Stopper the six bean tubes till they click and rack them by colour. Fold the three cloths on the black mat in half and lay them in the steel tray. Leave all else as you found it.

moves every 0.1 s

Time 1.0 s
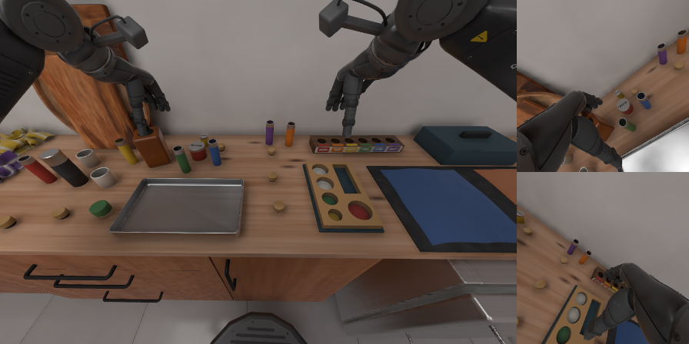C545 R544547341500600500503500600096t515488623i521606624m504606625r487607622l472604602e608531285 L436551350500600500497500400096t515512623i521394624m504394625r487393622l472396602e384544283 E502537

R500499499 L500499499
E491499
E468497
E436494
E402491
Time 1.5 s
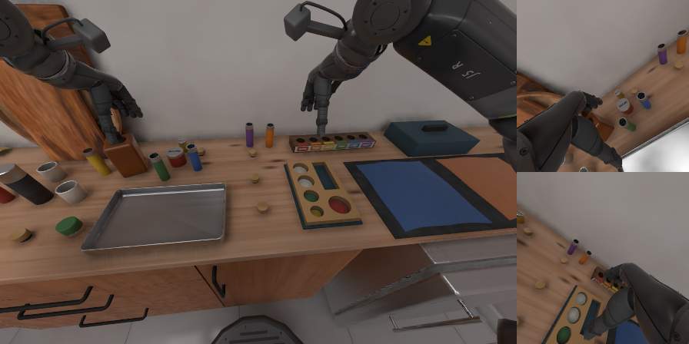C544 R526547347500600500487500599096t515488623i521606624m504606625r487607622l472604602e598531301 L418551338500600500513500401096t515512623i521394624m504394625r487393622l472396602e377544264 E493536

E375488
E361487
E359487
E372488
E397490
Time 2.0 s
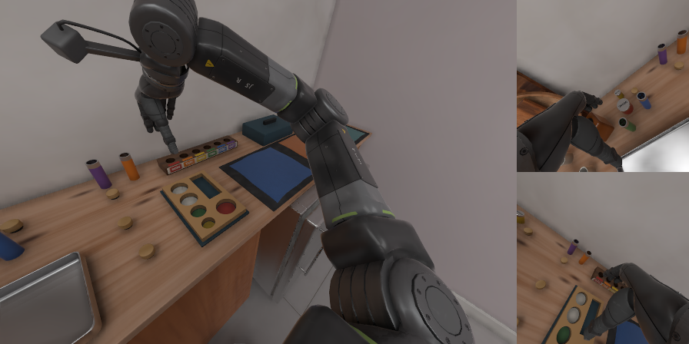C537 R445549335500600500426500568096t515488623i521606624m504606625r487607622l472604602e529533347 L368553259500600500574500432096t515512623i521394624m504394625r487393622l472396602e385546175 E453532

E433493
hold
hold
hold
hold
hold
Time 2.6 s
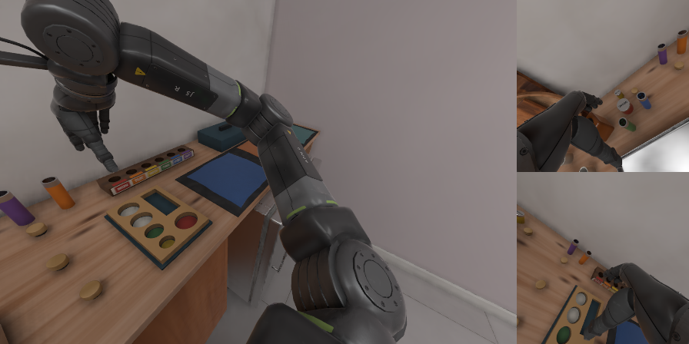C535 R427550323500600500416500554096t515488623i521606624m504606625r487607622l472604602e509534350 L365554235500600500584500446096t515512623i521394624m504394625r487393622l472396602e396547156 E443531

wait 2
E508501
E527501
E555502
E585502
E613503
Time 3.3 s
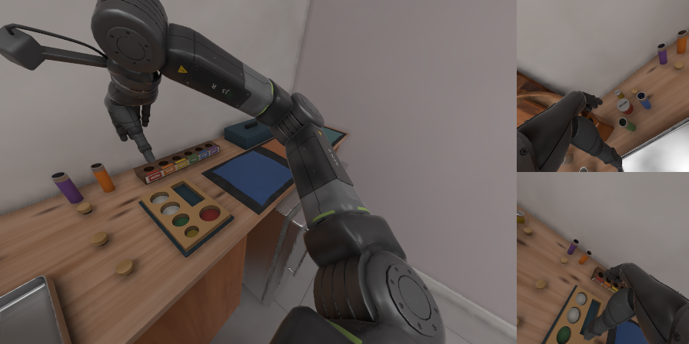C537 R446549335500600500427500569096t515488623i521606624m504606625r487607622l472604602e531534346 L369553260500600500573500431096t515512623i521394624m504394625r487393622l472396602e384547177 E454532

E636504
E653505
E664505
E667505
R501499499 E663505
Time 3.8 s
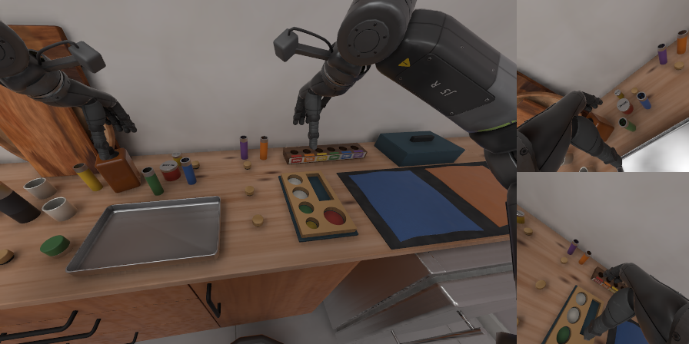C541 R538548343500600500498500600096t515488623i521606624m504606625r487607622l472604602e605532290 L431552346500600500502500400096t515512623i521394624m504394625r487393622l472396602e381545276 E499533

E651504
E632504
E607503
E577502
E545501
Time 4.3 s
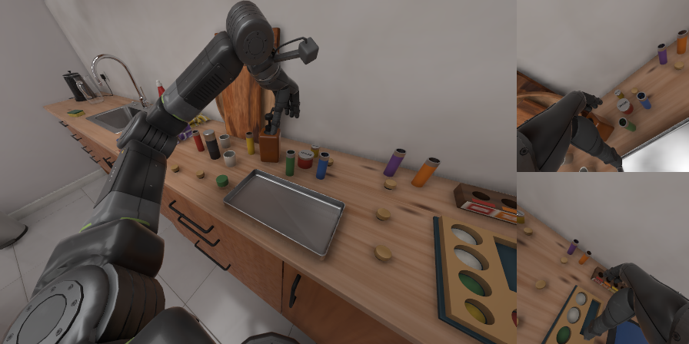C540 R601548294500600500562500579096t515488623i521606624m504606625r487607622l472604602e620533211 L519552364500600500438500421096t515512623i521394624m504394625r487393622l472396602e437546341 E539534

hold
hold
hold
hold
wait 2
E498500
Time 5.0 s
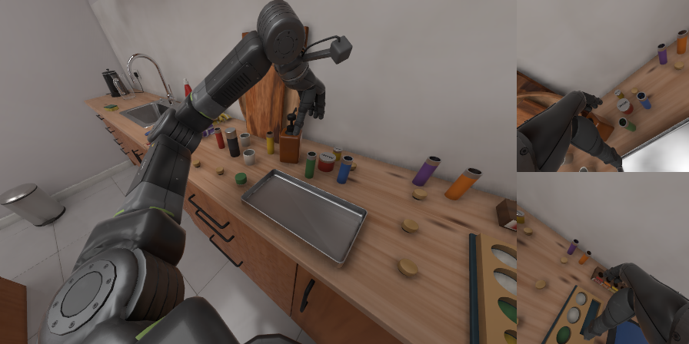C540 R605548286500600500567500574096t515488623i521606624m504606625r487607622l472604602e618533202 L529552362500600500433500426096t515512623i521394624m504394625r487393622l472396602e446546346 E543534

E482501
E453503
E419506
E391507
E378508
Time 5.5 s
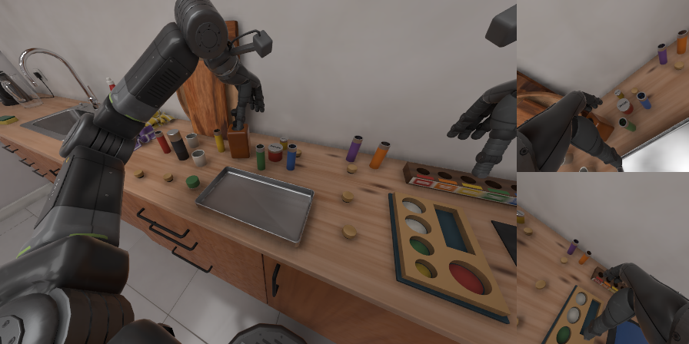C543 R580547319500600500538500592096t515488623i521606624m504606625r487607622l472604602e620532243 L482551364500600500462500408096t515512623i521394624m504394625r487393622l472396602e410545320 E523536

E384508
E406506
E441504
hold
hold
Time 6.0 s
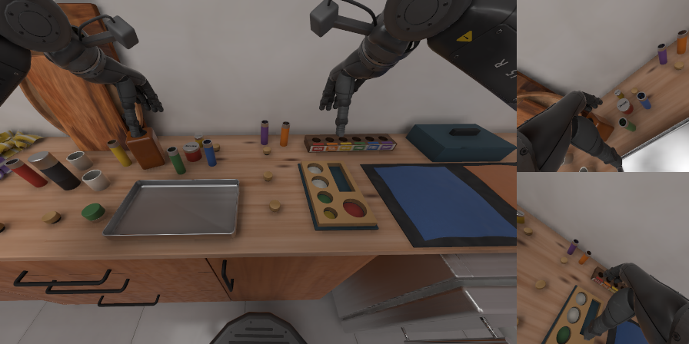C545 R540547343500600500500500600096t515488623i521606624m504606625r487607622l472604602e606531289 L432551347500600500500500400096t515512623i521394624m504394625r487393622l472396602e382544279 E500537

hold
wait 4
Rr500499500
Ri501500500m501500500r500480501l501492504
Ri502500500m502500500r501448487l503463506
Ri502500500r502439457l507440486
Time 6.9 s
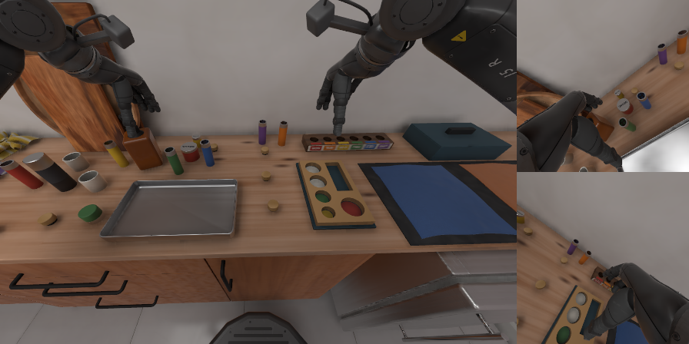C545 R540547343500600500499500600096t515488623i523605624m505606625r488565615l473577609e606531289 L432551347500600500501500400096t515512623i521394624m504394625r487393622l472396602e382544278 E500537

Rr502461448l506449460
Rr502488463l506477456
Rr501499489l501496476
Rr500500498l500500492
Rt500502501i500494501m500497500r500500497l500501495
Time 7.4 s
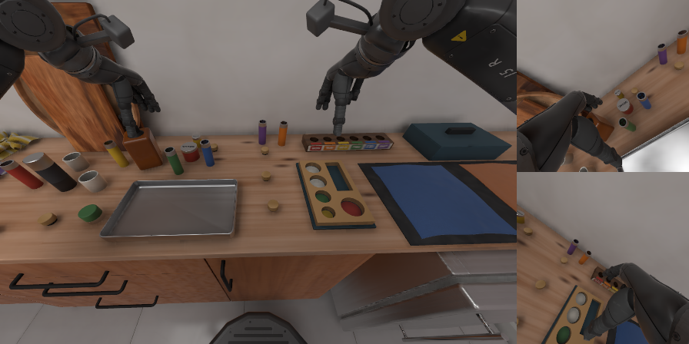C545 R540547343500600500499500600096t515488623i523605624m506606625r490540569l479539563e606531289 L432551347500600500501500400096t515512623i521394624m504394625r487393622l472396602e382544278 E500537

R497503499t500508501i500489501m500492500
R494507500t500511501i500486500m500488500
R488514501t500513501i501488500m500488500
R484518501t500512500i501488500m500488500
R480522501t500512500i500488500m501488500
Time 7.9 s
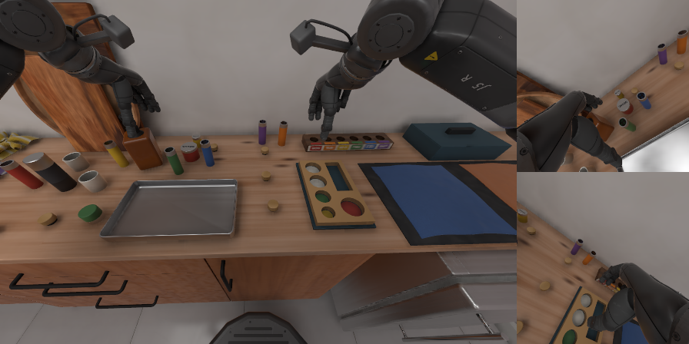C545 R534553344500600500499500600066t515505625i524584625m506588625r490540566l479539560e604533291 L432551347500600500501500400096t515512623i521394624m504394625r487393622l472396602e382544278 E500537

R479524502t500511500i500495500m501488500
R479525502t500504500i500496500m500495500
R479525502t500503500m500495500
R480525502t500503500
R480524502t500499500m500499500
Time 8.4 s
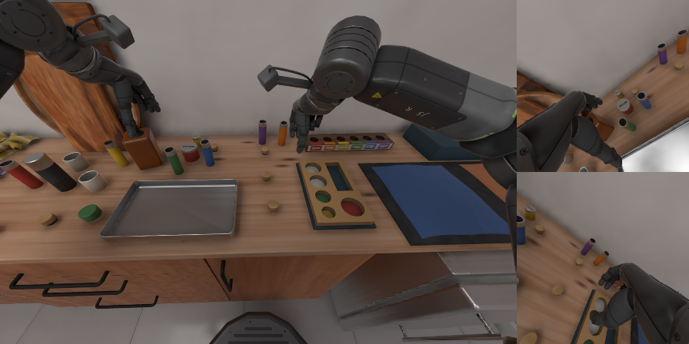C545 R524565345500600500499500600049t515514625i524578625m507578625r490540566l479539560e598537296 L432551347500600500501500400096t515512623i521394624m504394625r487393622l472396602e382544278 E500537

R479524502t500509499i499495500m500495499r500501499l500500499
R479524502t500502500i500499500m499500500r500501500l500499500
R479525502t500508499i500497499m500497499r500500499l500500499
R480525502t500498500i500502500m500502500r500500501l501500500
R480524502
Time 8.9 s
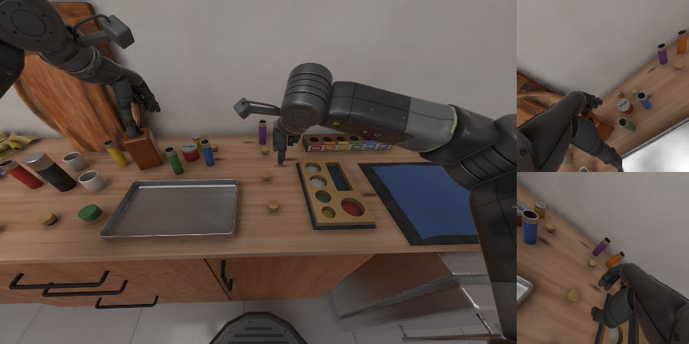C545 R514578347500600500499500600043t515518624i524576625m506576625r490540566l479539559e591542301 L432551347500600500501500400096t515512623i521394624m504394625r487393622l472396602e382544278 E500537

R480523502l500500501
R483520502i500501500
R486516501
R490512500
R494508500
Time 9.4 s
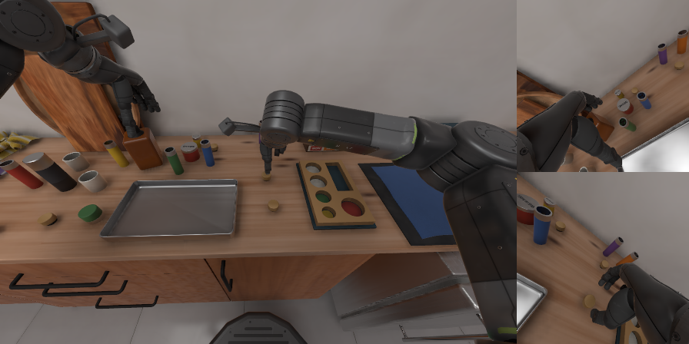C545 R506587347500600500499500600046t515516624i523577625m506578625r490540567l478539560e584546305 L432551347500600500501500400096t515512623i521394624m504394625r487393622l472396602e382544278 E500537

R497504500
hold
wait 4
R502498498
R502497498
R502497498
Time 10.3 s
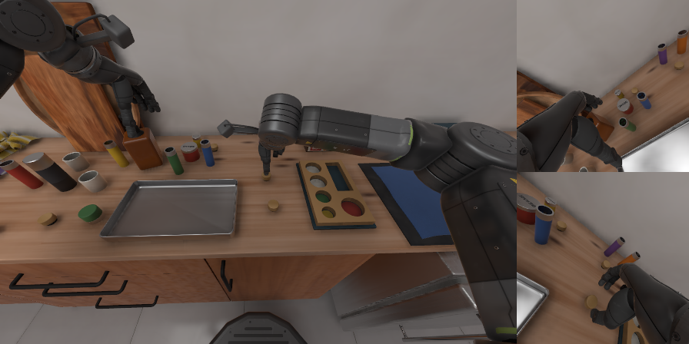C545 R506587347500600500499500600046t515516624i523577625m506578625r490540567l478539560e583547305 L432551347500600500501500400096t515512623i521394624m504394625r487393622l472396602e382544278 E500537

hold
hold
hold
R501503499
R501506499
R502510499
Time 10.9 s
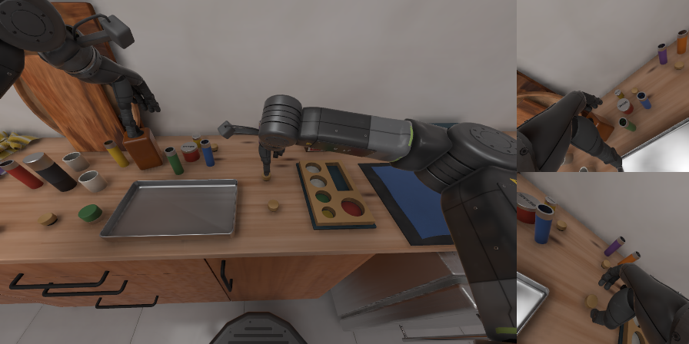C545 R506588347500600500499500600046t515516624i523577625m506578625r490540567l478539560e584547305 L432551347500600500501500400096t515512623i521394624m504394625r487393622l472396602e382544278 E500537

R502511499
R502512498
R501512498
R501512499
R501512499
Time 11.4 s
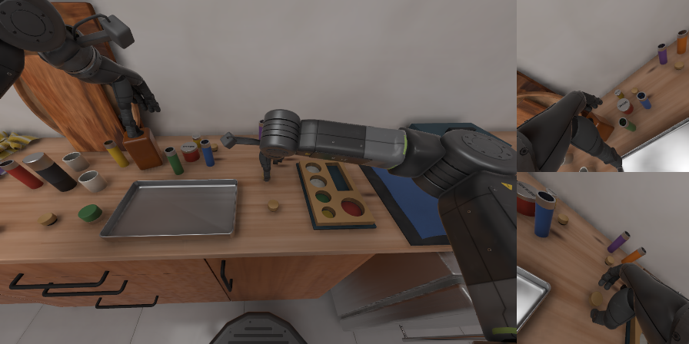C545 R506595347500600500499500600046t515516624i523577625m506578625r490540567l478539560e584551305 L432551347500600500501500400096t515512623i521394624m504394625r487393622l472396602e382544278 E500537

R501510499
R501507499
hold
hold
hold
Rt500503500i500497500m500498500
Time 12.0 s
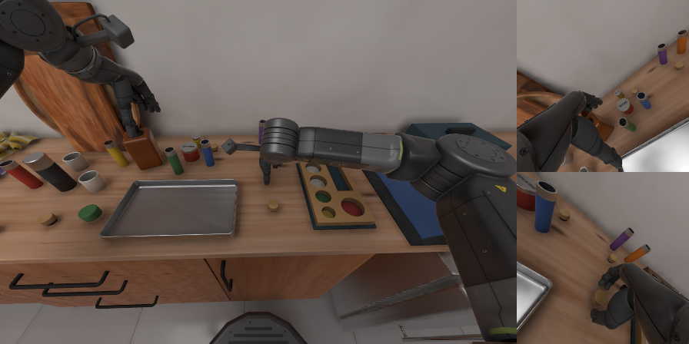C545 R506598347500600500499500600046t515516624i523577625m506577625r490540567l478539560e584552305 L432551347500600500501500400096t515512623i521394624m504394625r487393622l472396602e382544278 E500537

Rt500505500i500495500m500496500
Rt500505500m500496500
Rt500504500i500495500m500496500
Rt500504500i500495500m500496500
Ri500495500m500496500
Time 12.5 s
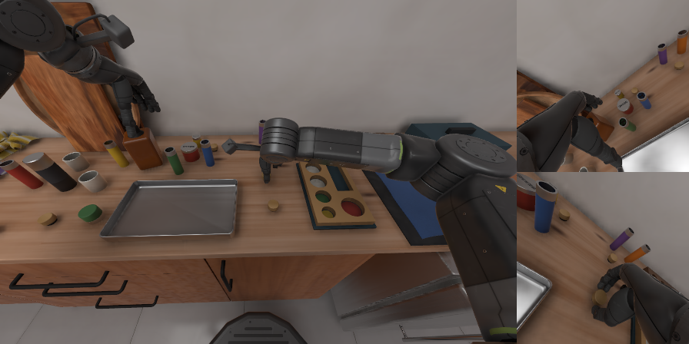C545 R506598347500600500499500600032t515523624i523569625m506571625r490540567l478539560e584552305 L432551347500600500501500400096t515512623i521394624m504394625r487393622l472396602e382544278 E500537

Rt500504500i500495500m500496500
Rt500504500i500495500m500496500
Rt500504500i500495500m500496500
Rt500499500i500499500m500496500
Rm500496501
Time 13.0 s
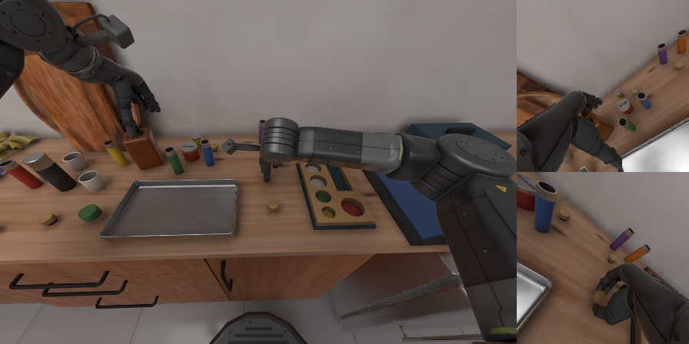C545 R506598347500600500499500600025t515525625i524565626m506565625r490540567l478539560e584552305 L432551347500600500501500400096t515512623i521394624m504394625r487393622l472396602e382544278 E500537

Rt500502499i500498499m500501500
Rt502524493i499488496m500492496r500500498l500500498
Rt505543481i497479492m499482491r500500497
Rt508553468i495471487m499474486l501500497
Rt508551469r500500497
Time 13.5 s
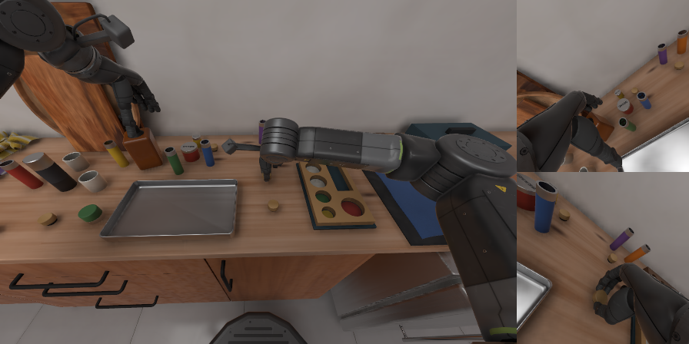C545 R506598347500600500499500600018t515531623i525562625m504565625r490540564l479539557e584552305 L432551347500600500501500400096t515512623i521394624m504394625r487393622l472396602e382544278 E500537

Ri495471486m500473485r500500497l501501497
Ri494473487m502471484r500500497
Rr500500497l500500498
Rt507548470r500500497l500500498
R501497499
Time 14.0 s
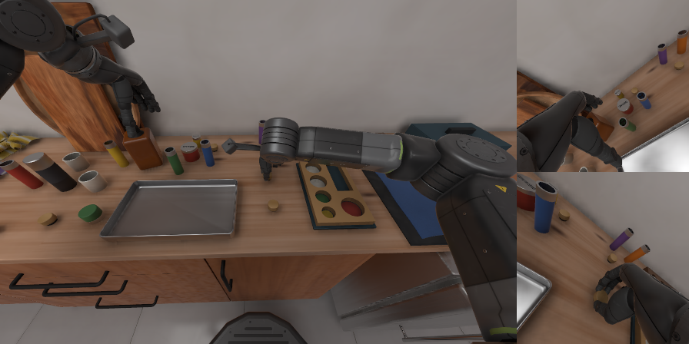C545 R506598347500600500499500600017t516531623i525562625m504566625r491540559l479540553e584552305 L432551347500600500501500400096t515512623i521394624m504394625r487393622l472396602e382544278 E500537

R501491499m501471483r499501497l500501498
R502483500
R503474502
R504469505t506548470i494472486r500501499l500501499
R505467509
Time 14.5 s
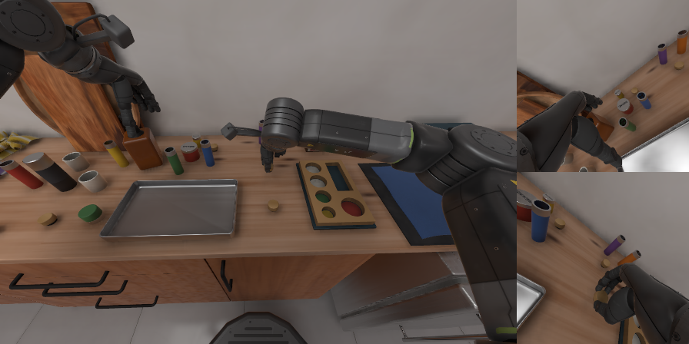C545 R507588349500600500499500600017t516531623i526561625m504566625r490542556l478542551e584548305 L432551347500600500501500400096t515512623i521394624m504394625r487393622l472396602e382544278 E500537

R507467514
R509467519
R510467524
R511470528m501470482r500501499
R512474530
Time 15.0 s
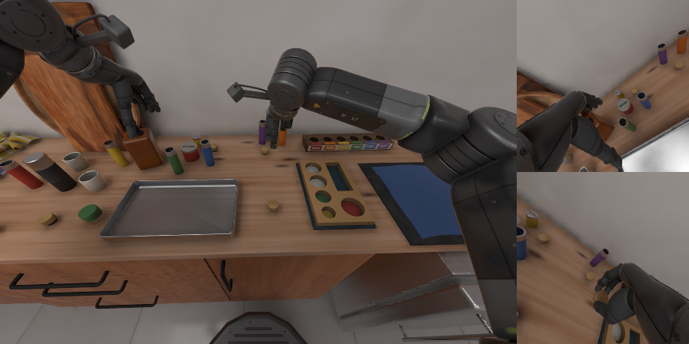C545 R511573360500600499499501600017t515531623i526560625m504566625r490542556l478542551e583541304 L432551347500600500501500400096t515512623i521394624m504394625r487393622l472396602e382544278 E500537

R513479532
R513484532
R512490531
R512493531
R512495532
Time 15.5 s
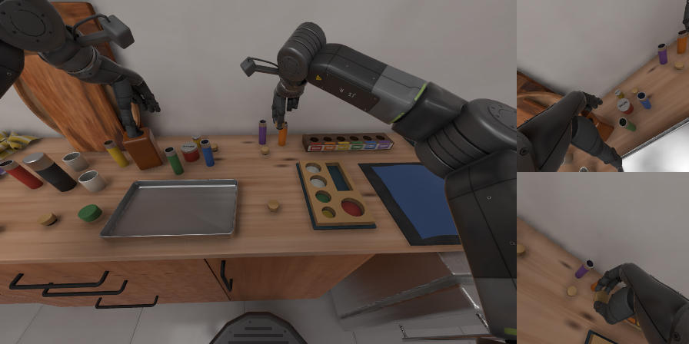C545 R517567376500600499499501600017t515531623i526560625m504566625r490543556l478542551e579538305 L432551347500600500501500400096t515512623i521394624m504394625r487393622l472396602e382544278 E500537

R513496533
R512497533
R511498530t507548470i493472485
R510498526
R508498520
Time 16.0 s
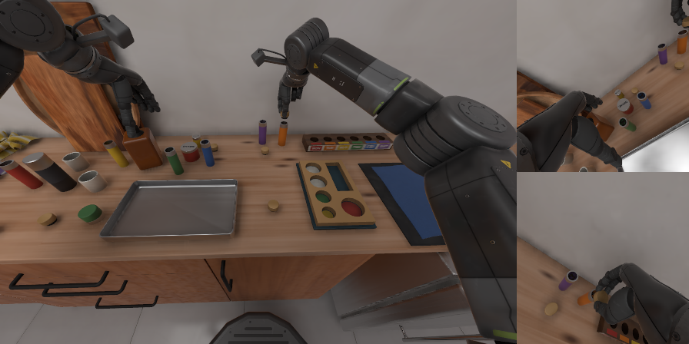C545 R521566391500600499499501600017t515531623i524561625m504565625r490543556l478542551e571538307 L432551347500600500501500400096t515512623i521394624m504394625r487393622l472396602e382544278 E500537

R506498514
R505499509
hold
hold
Rm501470481
hold
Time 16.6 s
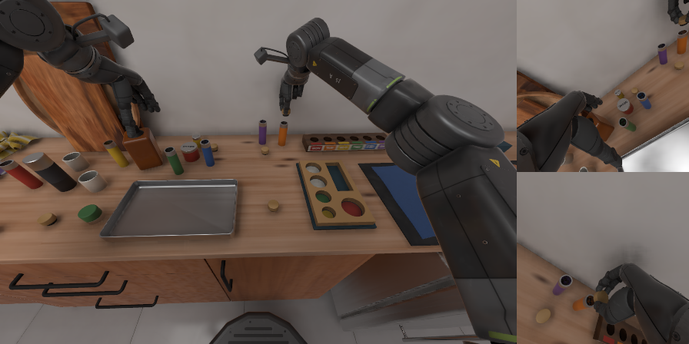C545 R523566395500600500499500600017t515531623i524561625m504565625r490543556l478542551e567538307 L432551347500600500501500400096t515512623i521394624m504394625r487393622l472396602e382544278 E500537

hold
R500500499
R500502499
R500505500
R500507500
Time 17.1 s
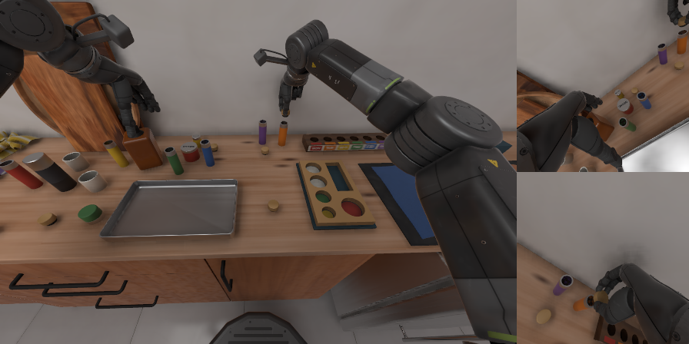C545 R522568395500600500499500600017t515531623i524561625m504565625r490543556l478542551e567538307 L432551347500600500501500400096t515512623i521394624m504394625r487393622l472396602e382544278 E500537

R500507500
R500507499
R501507499
R502507499
R501507499
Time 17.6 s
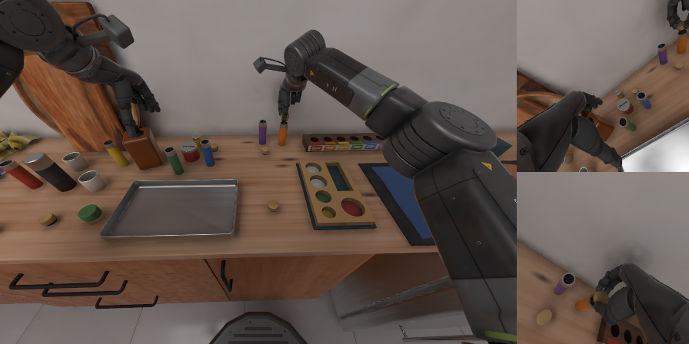C545 R522572395500600500499500600017t515531623i524561625m504565625r490543556l478542551e568540308 L432551347500600500501500400096t515512623i521394624m504394625r487393622l472396602e382544278 E500537

R501506498
R501505498
R502503499
R501501499t507548471
hold
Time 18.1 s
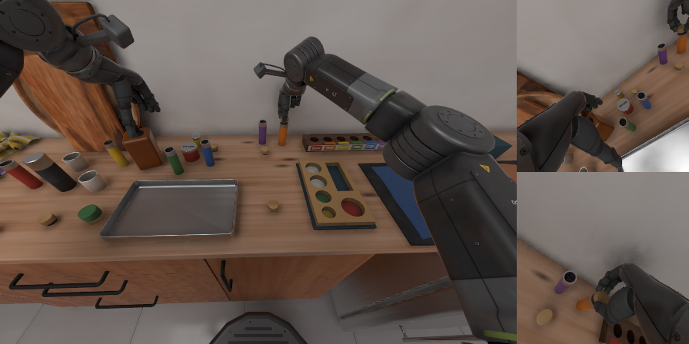C545 R522574395500600500499500600017t515531623i524561625m504565625r490543556l478542551e569542308 L432551347500600500501500400096t515512623i521394624m504394625r487393622l472396602e382544278 E500537

hold
hold
R501501498
R501503499
hold
R501500499
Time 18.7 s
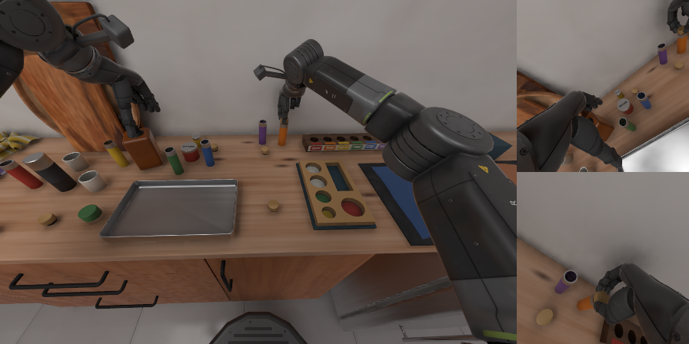C545 R522575395500600500499500600017t515531623i524561625m504565625r490543556l478542551e569542308 L432551347500600500501500400096t515512623i521394624m504394625r487393622l472396602e382544278 E500537

hold
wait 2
R501500499
R501502499
hold
R501501498
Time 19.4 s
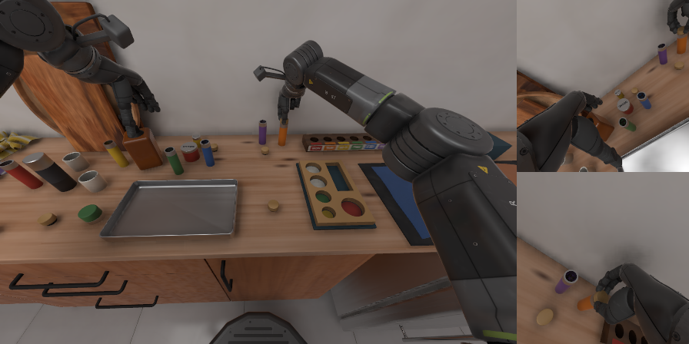C545 R522576395500600500499500600017t515531623i524561625m504565625r490543556l478542551e569543308 L432551347500600500501500400096t515512623i521394624m504394625r487393622l472396602e382544278 E500537

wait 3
R501502499
R501503499
hold
hold
R501505499
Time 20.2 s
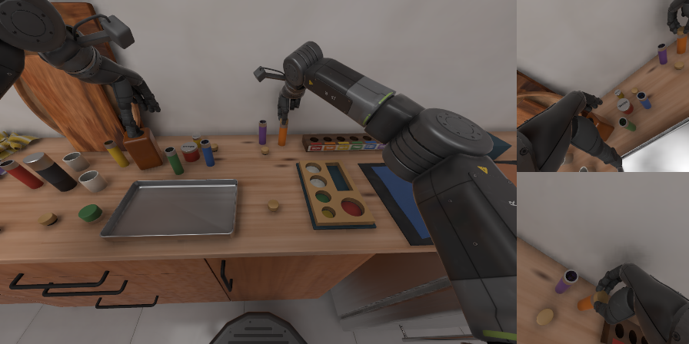C545 R522576395500600500499500600017t515531623i524561625m504565625r490543556l478542551e569543308 L432551347500600500501500400096t515512623i521394624m504394625r487393622l472396602e382544278 E500537

R501506499
hold
hold
R501507499
R501508499
hold
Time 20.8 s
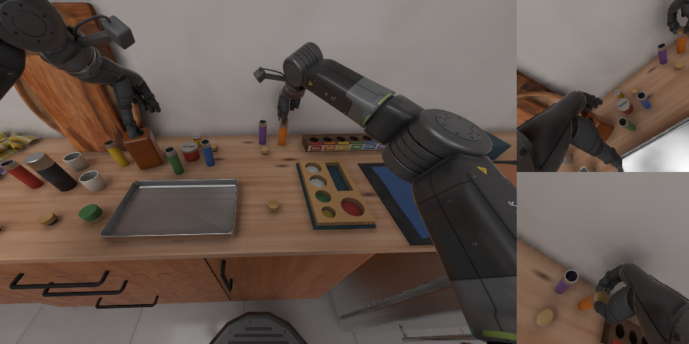C545 R522576396500600501499499600017t515531623i524560625m504565625r490543556l478542551e569543309 L432551347500600500501500400096t515512623i521394624m504394625r487393622l472396602e382544279 E500537

hold
R501509499
R501510499
R502511498
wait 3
R501512499t509550468i495474487m501473486
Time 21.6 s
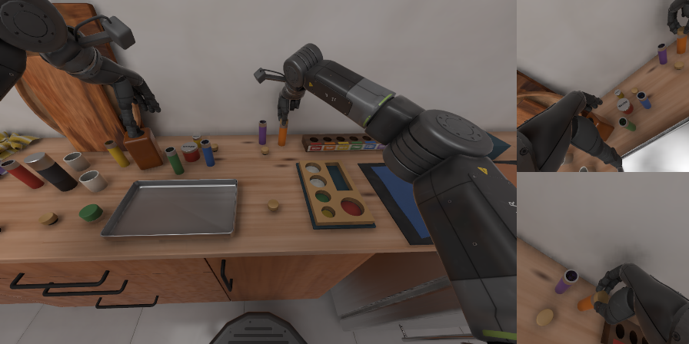C545 R522577396500600501499499600017t514531623i524560624m504565625r490543556l478542551e570543309 L432551347500600500501500400096t515512623i521394624m504394625r487393622l472396602e382544279 E500537

R501513499
hold
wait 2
R502515499
R502517499
hold
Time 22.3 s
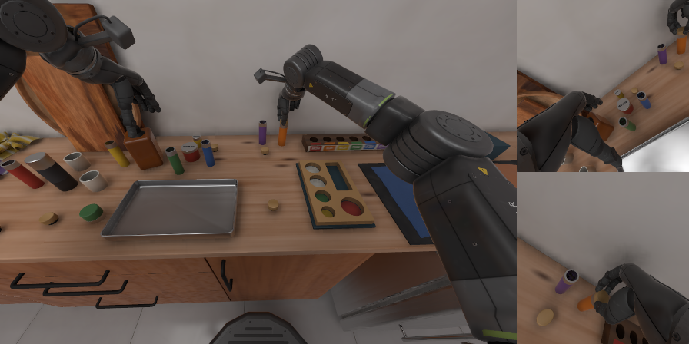C545 R522577396500600502499498600017t515531623i525560624m503566625r490543556l478542551e570544309 L432551347500600500501500400096t515512623i521394624m504394625r487393622l472396602e382544279 E500537

hold
R501517500
hold
L502499501
R502518500
R502520500
R502521500
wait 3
R501522500
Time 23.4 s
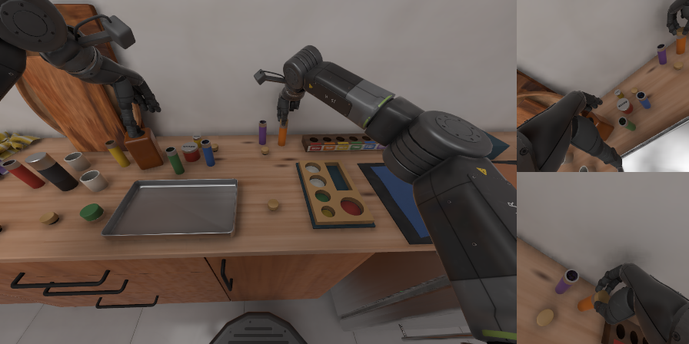C544 R522577396500600502499498600017t515531623i525560624m503566625r490543556l478542551e570544310 L432551347500600500501500400096t515512623i521394624m504394625r487393622l472396602e382544280 E500537

R502524500
R502524500
Rt506547469i495478489
Rt506528480i495478490m500490497
Ri495477489
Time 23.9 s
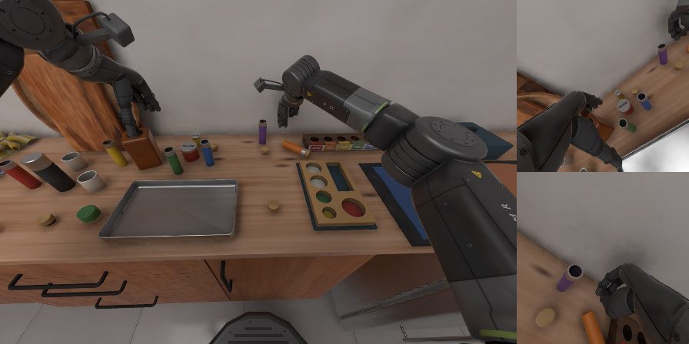C545 R522583395500600500499500600000t516553616i523553623m505543615r490543556l478542551e570546308 L432551347500600500501500400096t515512623i521394624m504394625r487393622l472396602e382544278 E500537

Rt499486509i501503503m501512511r500498510l501497509
Rt499489508i500501502m501510510
Ri500498501m501508508r500499508
Rt498494504i499494500
R501499499t499498501i498495498m500502501r500500497l500500497 L501498499
